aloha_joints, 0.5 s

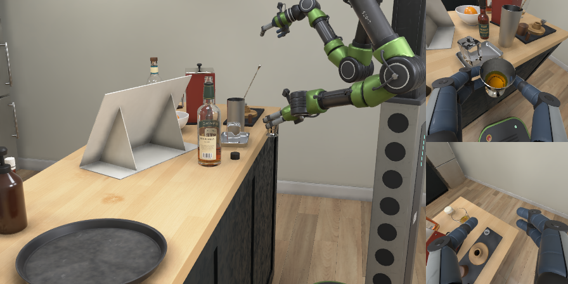R joints 23 3 134 31 -77 90, 568 -391 1288, 70 -47 -54, -57 -82 -1, 67, tips 0 -43 145, 12 42 146, -12 42 146. L joints -10 -44 118 74 -51 18, 322 75 1019, 82 -30 -50, -34 -94 1, 44, tips 0 31 145, 12 -32 146, -12 -28 146. Torso joints 814. Base. Camera -453 1709 1491, 51 -81 -29, -85 -53 -1
[-0.171, -0.767, 2.059, 1.290, -0.895, 0.307, 0.35, 0.000, 0.031, 0.145, 0.012, -0.032, 0.146, -0.012, -0.028, 0.146, 0.400, 0.048, 2.338, 0.544, -1.341, 1.570, 0.53, 0.000, -0.043, 0.145, 0.012, 0.042, 0.146, -0.012, 0.042, 0.146, 0.814, 0.000, 0.000, 0.000]

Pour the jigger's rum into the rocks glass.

[-0.183, -0.766, 2.060, 1.288, -0.885, 0.313, 0.23, 0.000, 0.021, 0.143, 0.012, -0.022, 0.144, -0.012, -0.020, 0.144, 0.406, 0.050, 2.334, 0.549, -1.341, 1.567, 0.54, 0.000, -0.043, 0.145, 0.012, 0.042, 0.146, -0.012, 0.042, 0.146, 0.814, 0.044, -0.070, -0.082]
